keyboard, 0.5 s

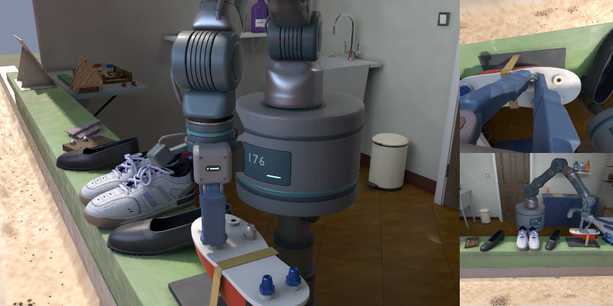R -28 325 588, 0 100 1, -8 -1 100, 12. Base. Camera 470, 0 33 95, 100 1 0

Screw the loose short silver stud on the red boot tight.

> d6 s4 e62 j1 x3
